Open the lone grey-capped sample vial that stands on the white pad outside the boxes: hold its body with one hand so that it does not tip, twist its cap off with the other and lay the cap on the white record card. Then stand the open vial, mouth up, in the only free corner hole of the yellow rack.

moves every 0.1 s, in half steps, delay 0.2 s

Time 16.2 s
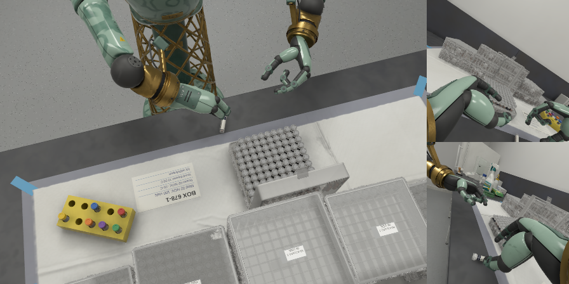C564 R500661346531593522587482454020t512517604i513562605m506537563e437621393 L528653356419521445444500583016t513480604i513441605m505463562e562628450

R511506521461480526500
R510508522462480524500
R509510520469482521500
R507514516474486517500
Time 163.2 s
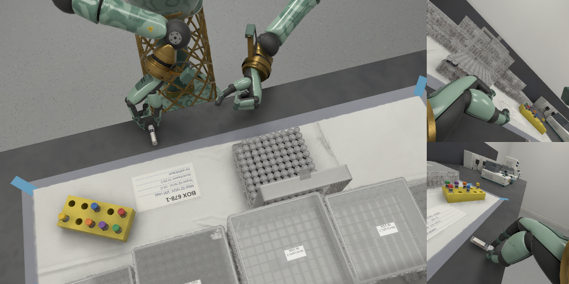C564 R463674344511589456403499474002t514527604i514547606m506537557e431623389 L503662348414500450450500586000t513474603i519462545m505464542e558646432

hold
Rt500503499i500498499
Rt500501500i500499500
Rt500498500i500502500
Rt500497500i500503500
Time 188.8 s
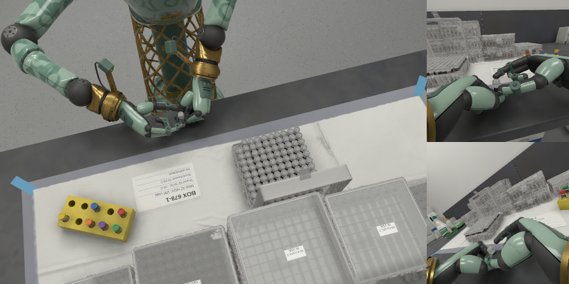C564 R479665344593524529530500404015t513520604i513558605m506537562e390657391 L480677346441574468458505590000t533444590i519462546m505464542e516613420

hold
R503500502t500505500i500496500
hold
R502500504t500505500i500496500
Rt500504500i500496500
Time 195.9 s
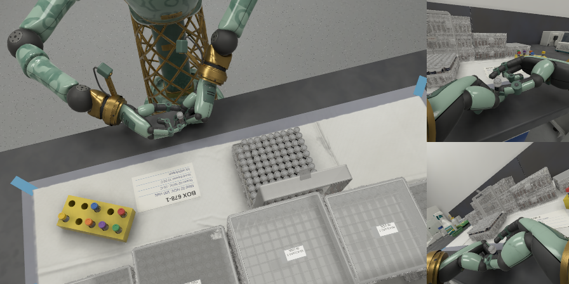C564 R480665344592522533534500406017t513519604i513560605m505537562e392660390 L479677346431569479472501596000t533443590i519462546m505464542e527619418

hold
hold
hold
R502498504t500505500i500496500
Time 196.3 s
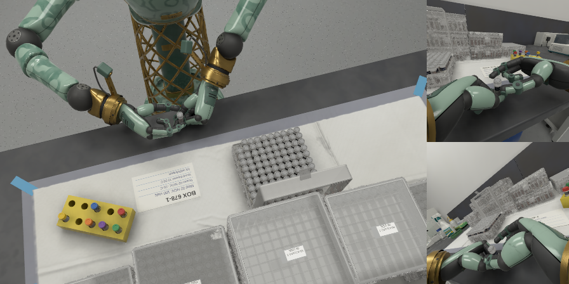C564 R479665344592521532533500405017t513519604i513560605m505537562e392660390 L479677346429568483477500597000t533443590i519462546m505464542e530621418

R503498507
hold
Rt500504500i500496500
Rt500503500i500496500
Rt500503500i500496500
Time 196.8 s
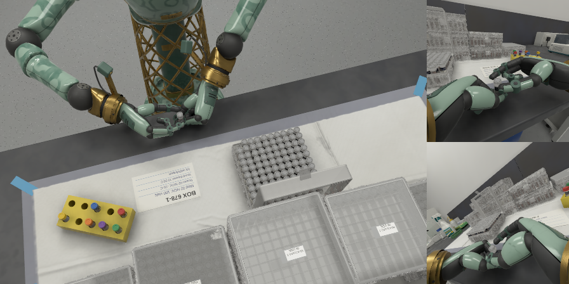C564 R480665344592521532533500405010t513523604i513556605m505537562e391660390 L479677346429568483477500597000t533443590i519462546m505464542e530621418

Rt500504500i500496500
Rt500504500i500496500
Rt500504500i500496500
Rt499499500i500495500
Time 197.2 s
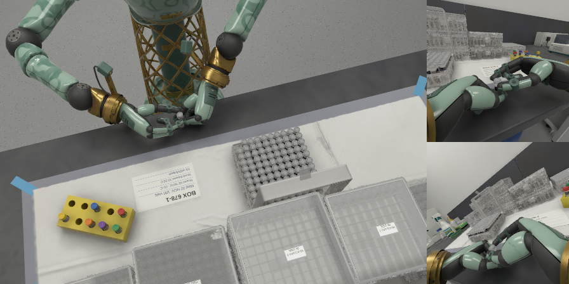C564 R479665344592521532533500405004t513527604i513552605m505537562e391660390 L479677346429568483477500597000t533443590i519462546m505464542e530621418

Rt500503499i500497499
Rt500508498i501494498m500500498
Rt501512497i501492497m500500497
hold
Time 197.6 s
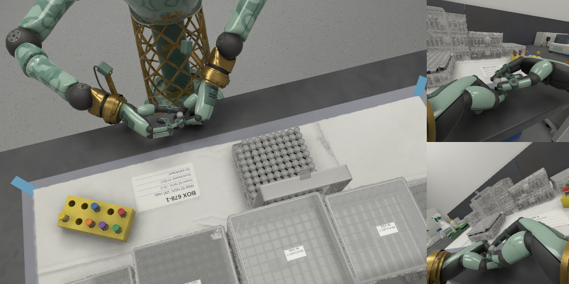C564 R479665344592521532533500405003t513527605i513549606m505537562e391660390 L479677346429568483477500597000t533443590i519462546m505464542e530621418

Rt501511497i502491497m500500497
hold
Rt501510497m500500497
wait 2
Rm500500498
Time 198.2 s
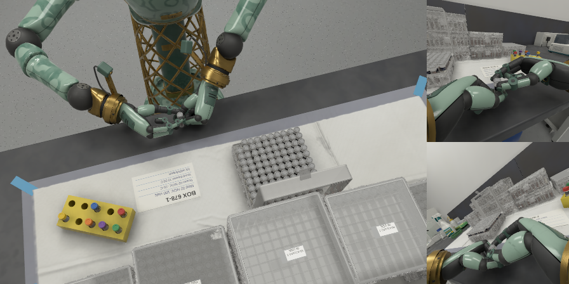C564 R479665344592521532533500406001t513529605i514549605m505537557e391660390 L479677346429568483477500597000t533443590i519462546m505464542e530621418

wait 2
Rm500500498
Rt501512496i501489496
Rt503522491i503480491m500500499
Rt504531484i505471484
Ri506471483
Rm500500499
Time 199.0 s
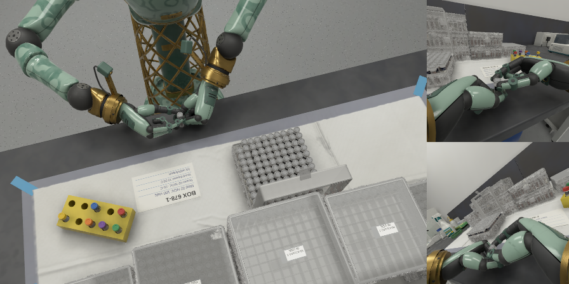C564 R479665344592521532533500405001t513530604i513549605m505537554e391660390 L479677346429568483477500597000t533443590i519462546m505464542e530621418

Ri506471483
hold
hold
R503500499500486500500
R503500499500474500500
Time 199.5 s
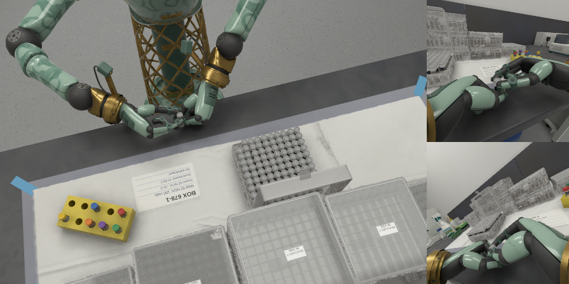C564 R480665344592521532533500406000t513530604i513549605m505537553e391660390 L479677346429568483477500597000t533443590i519462546m505464542e530621418

R502500501500482500500e531518488
R502498504
hold
hold
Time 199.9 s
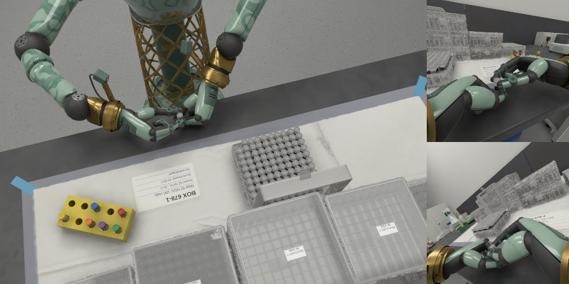C564 R480665344588521543544500410000t514530604i513548605m505537553e396662389 L479677346429568483477500597000t533443590i519462546m505464542e530621418

hold
hold
R502500501500488500500
R504500500500478500500
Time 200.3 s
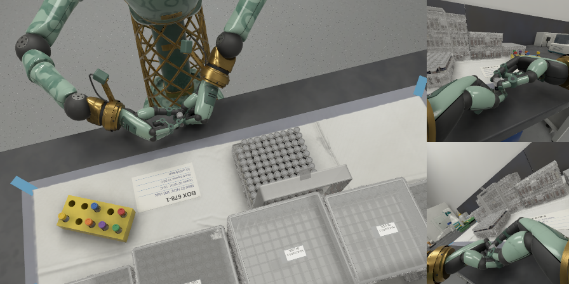C564 R480665344588521543544500410000t513530604i513548605m505537553e396663389 L479677346429568483477500597000t533443590i519462546m505464542e530621418

R503498502500484500500
hold
hold
hold
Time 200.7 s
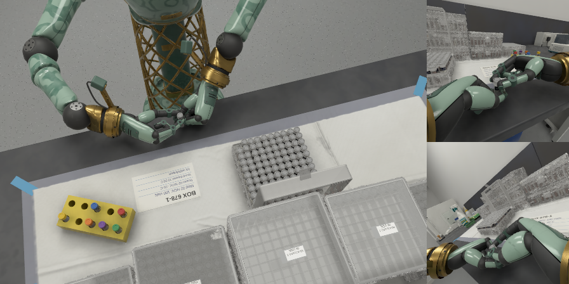C564 R480665344583520552553501415000t514530604i513548605m505537553e400663387 L479677346429568483477500597000t533443590i519462546m505464542e530621418

hold
hold
R503500502499488502500
R504500500499478502500
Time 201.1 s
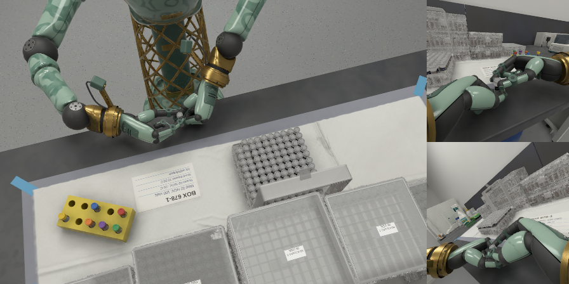C564 R480665344583521552553500415000t514530604i513548605m505537553e400663387 L479677346429568483477500597000t533443590i519462546m505464542e530621418

R503498502500484500500
hold
R500498507
L500498504
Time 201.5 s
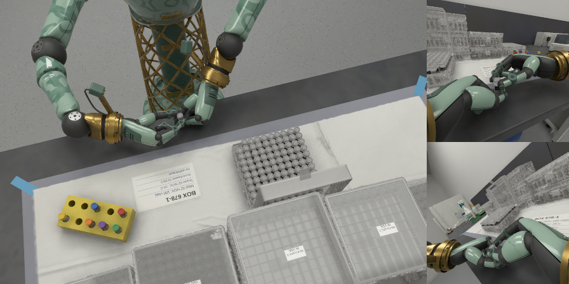C564 R480665343577521560561501421000t514530604i513548605m505537553e406661385 L479677346429568483477500597000t533443590i519462546m505464542e530621418

hold
hold
R501500505
R500500507
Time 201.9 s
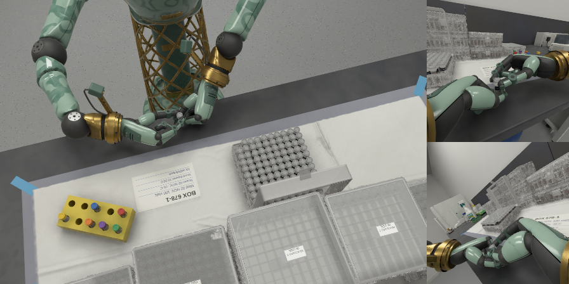C564 R480665344577521560561500421000t514530604i513548605m505537553e406661385 L479677346429568483477500597000t533443590i519462546m505464542e530621418

R500500507
hold
hold
R502500504500488500500
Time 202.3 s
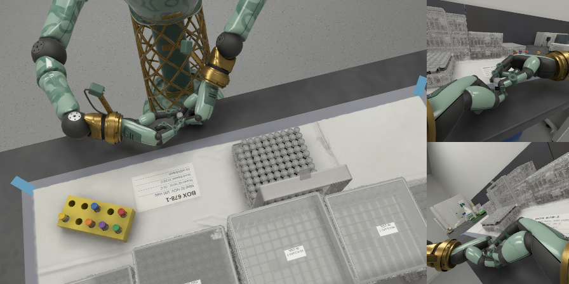C564 R480665344577521560561500421000t514530604i513548605m505537553e406662385 L479677346429568483477500597000t533443590i519462546m505464542e530621418

R503500502500478500500
R504500505500482500500
hold
hold
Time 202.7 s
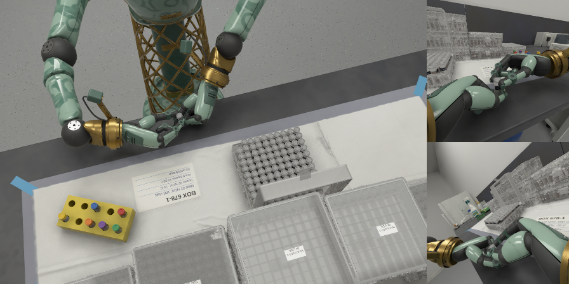C564 R480665343571521567569500427000t514530604i513548605m505537553e413660383 L479677346429568483477500597000t533443590i519462546m505464542e530621418

hold
hold
hold
R501500510
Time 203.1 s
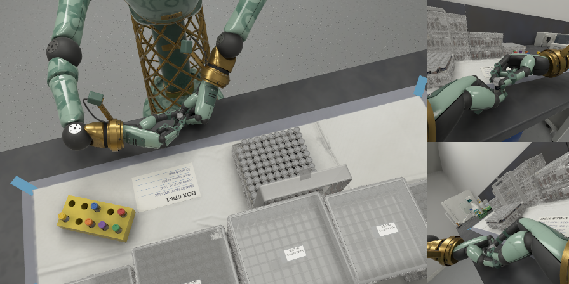C564 R480665343570521568570500428000t514530604i513548605m505537553e416659382 L479677346429568483477500597000t533443590i519462546m505464542e530621418

R500500512
hold
hold
hold
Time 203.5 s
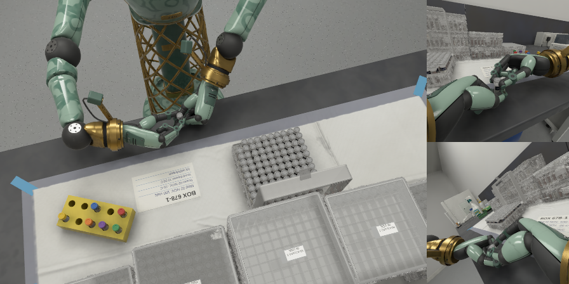C564 R480665344570521568570500428000t514530604i513548605m505537553e415659383 L479677346429568483477500597000t533443590i519462546m505464542e530621418

Rt502531484 L503500502500512500500
R501498510 L503500502500522500500
L505498503500516500500
hold
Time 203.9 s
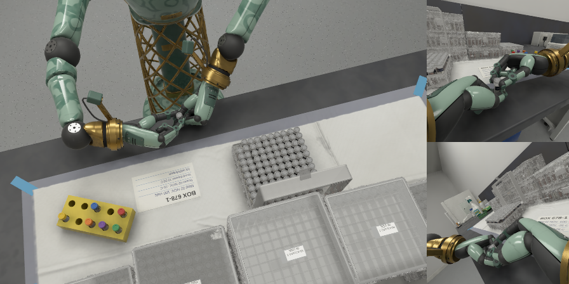C564 R480665344570521568570500428000t513530604i513548605m505537553e415659383 L479677346428568489485500599000t533443590i519462546m505464542e532624417

hold
hold
R499500509
L501500503500502500500
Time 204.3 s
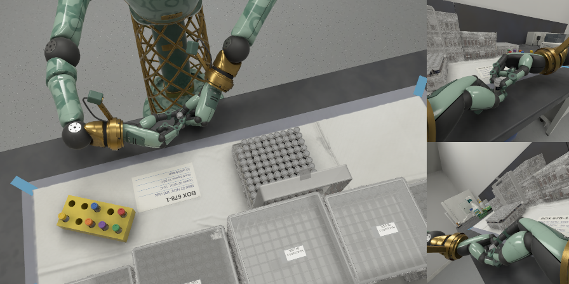C564 R480665344570521568570500428000t512530604i514548605m505537553e415659383 L479677346427568490487500599000t533443590i519462546m505464542e533624417

L502500501499512502500
L503498502499520502500
L505498503500516500500
L502498504
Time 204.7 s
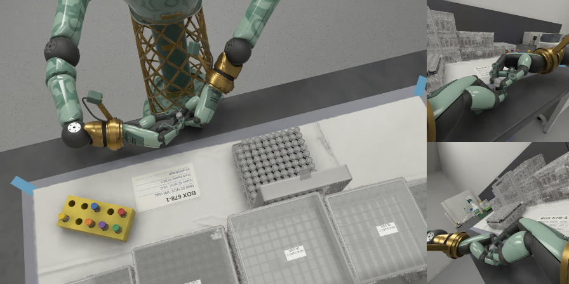C564 R479665344570521568570500428000t512530604i514548605m505537553e415659383 L479677346427568495493500600000t533443590i519462546m505464542e534626417

hold
hold
hold
hold
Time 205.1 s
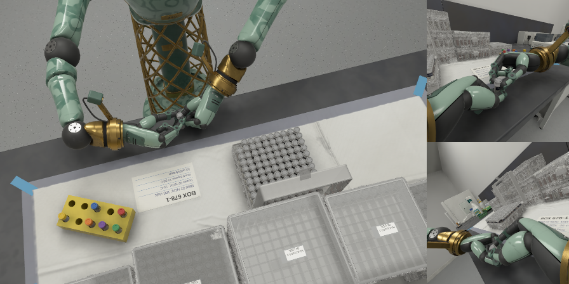C564 R480665344570521568570500428000t512530604i514548605m505537553e415659383 L479677347427568498498500600000t532442590i519462546m505464542e535628416

Lt502519512i500500499
Lt502531515
Lt503531513
Rt508530484 Lt502523505i500500499
Lt501519501i500499500
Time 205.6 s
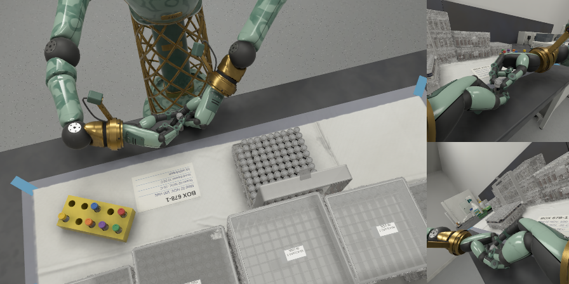C564 R480665344570521568570501428000t510530604i514548605m505537553e415659383 L479677346427568498498500600000t534456599i519462546m505464542e535628416

Lt500517500
Lt500517499
Rt512530484i505472484
hold
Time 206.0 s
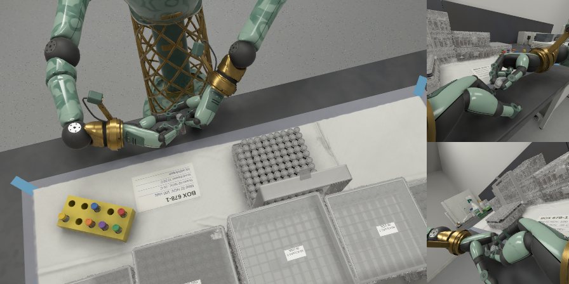C564 R480665344570521569570500429000t507531603i514548605m505537553e415659383 L479677347427568498498500600011t535486604i519462545m505464542e535628416

hold
Rt512530484i505472484
Rt512525488i504476488
Rt511522490i503480491
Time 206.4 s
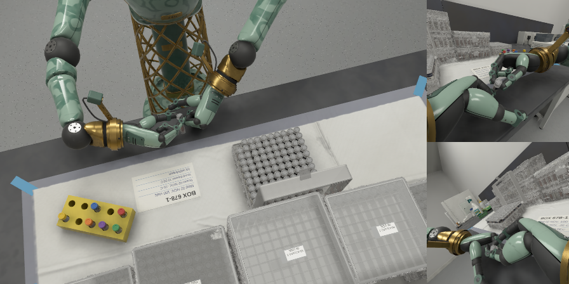C564 R480665344570521569570500429000t508531604i514548605m505537553e415659383 L479677347427568498498500600019t535494604i519462546m505464542e535628416

Rt508520492i503482493
Rt501517493i503484493 Lt500496500
Rt497514495i503485494
Rt495512496 Lt499497501
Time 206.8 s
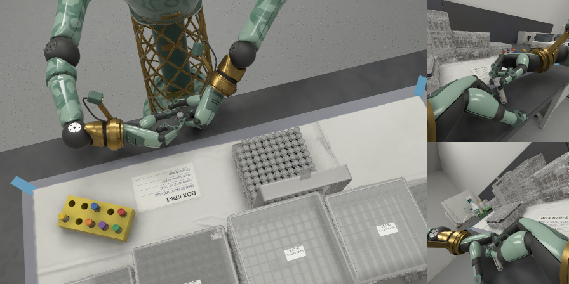C564 R480665344570521569570500429000t520532604i513549605m505537553e415659383 L479677347427568498498500600020t535495603i519462546m505464542e535628416

Rt494511496i502486495 Lt499498500
Lt499499500
Lt500501500
Rt499512496 Lt500499500
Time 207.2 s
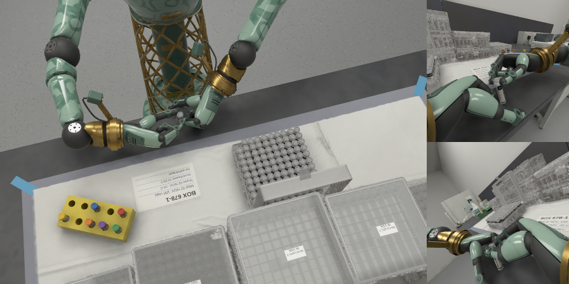C564 R480665344570521569570500429000t518531604i514550606m505537553e415659383 L479677347427568498498500600016t535491604i519462546m505464542e535628416

Lt500499500
Lt499500500
Ri502487495 Lt500501500
Lt500501500
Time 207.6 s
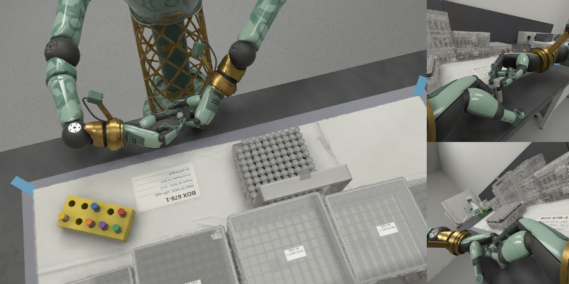C564 R480665344570521569570500429001t515530604i513550606m505537553e415659383 L479677347427568498498500600015t535491604i519462546m505464542e535628416

R498496508498502499500t499512496 L507498504
R496492507498504499500 L514496504
R495490504497514501500 L519492504499498502500
R497490505496524500500 L523488504499496506500
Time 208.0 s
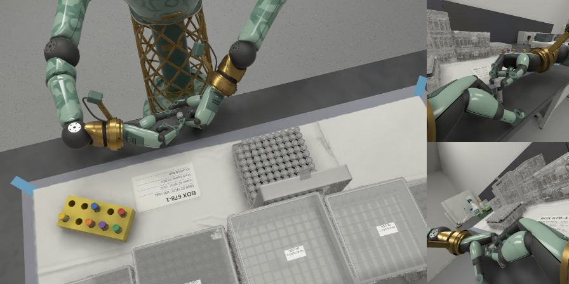C564 R479665344570521568570500428001t515530605i513549605m505537553e414659383 L480677347427568498498500600016t534491604i519462546m505464542e536628417

R496490507495528497500 L525486505497492512500
R497490505495530497500 L524486503498488520500
R498492503495530497500 L522484502497484524500
R498492503495528497500e470508515 L522484502498482527500
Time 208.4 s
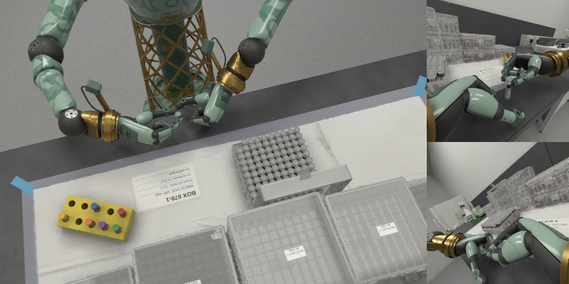C564 R479663343582522554555497417001t514530605i513549605m505537553e400661387 L485674347422563494493501600016t534491604i519462546m505464542e542630420

R498490503495528497500 L518482501497482528500
R498490503494530499500 L513484501494484529500
R501490503494530499500 L509484501494484529500
R501488503495528497500 L505486499491484530500
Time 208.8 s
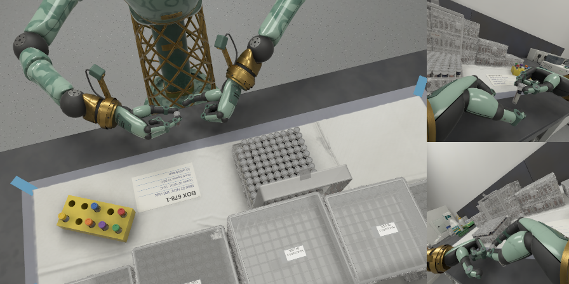C564 R478661342591522536538493408001t514530605i513549605m505537553e394662390 L488670346414548484482501598016t534492604i519462546m505464542e547635422

R502490504495526497500 L502488497491486527500
R503490507495524497500 L499490495492486525500
R501490505495526497500 L496488495491486527500
R496490502497530498500 L495488497490486529500
